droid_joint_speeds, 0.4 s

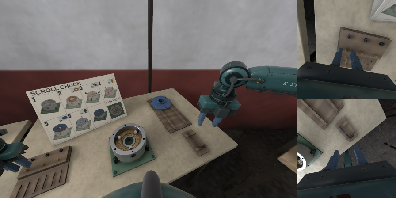R joints 116 57 -111 119 -77 85 -115, 391 -232 202, 0 0 -100, -10 -100 0, 46. L joints 78 106 -98 112 86 -71 29, 266 521 61, 0 0 -100, 39 -92 0, 27. Torso joints 432. Base. Camera 116 2 525, 80 2 -60, 2 -100 0

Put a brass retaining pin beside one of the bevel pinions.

[0.00, 0.00, 0.00, 0.00, 0.00, 0.00, 0.00, 0.58, -0.01, -0.01, -0.02, -0.02, 0.00, 0.03, -0.01, 0.76, 0.000, 0.000, 0.000, 0.000]
